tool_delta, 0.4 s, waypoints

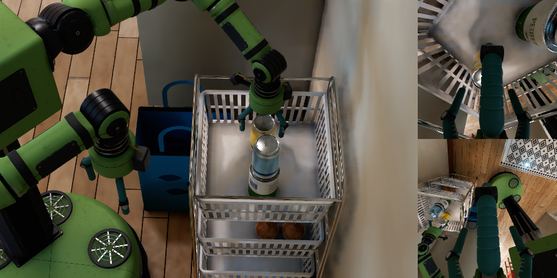R -174 1130 668, 0 100 0, -73 0 -69, 102. L 129 1461 1047, 0 100 0, -21 0 -98, 102. Camera 2240, -1 83 56, 100 1 0

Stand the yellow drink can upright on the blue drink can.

R500500500 L500500539500500500500
